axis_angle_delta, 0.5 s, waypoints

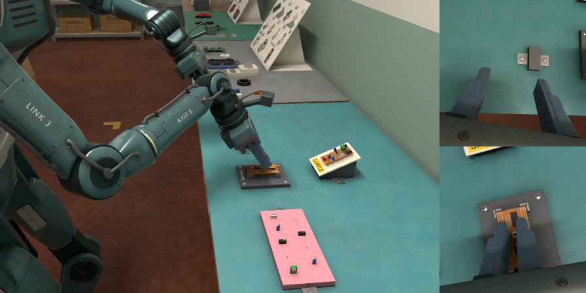R 565 -49 46, 56 -8 -83, -14 -99 0, 10. L 502 170 133, 57 -17 -81, -28 -96 1, 50. Base. Camera 279 -791 494, 21 86 -46, 97 -23 1

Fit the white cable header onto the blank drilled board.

right position: -1.6 -6.8 2.0; rotation: -0.05 -0.86 0.51 0.4; gripper: 2.0
left position: -0.1 0.0 0.1
base: 0.0 0.0 0.0
